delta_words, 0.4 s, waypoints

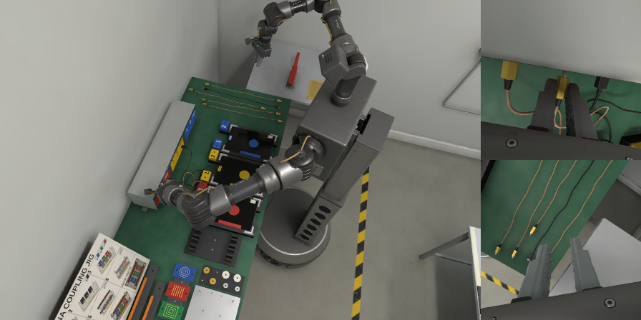R 147 1192 1314, -15 98 -8, -50 0 87, 22. L -275 1407 657, -15 87 46, 23 -43 87, 12. Base. Camera 1475, 4 86 51, 100 -5 0

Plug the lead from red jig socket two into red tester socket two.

R right 0 L left 15 up 1 away 5 close 12 B500500500
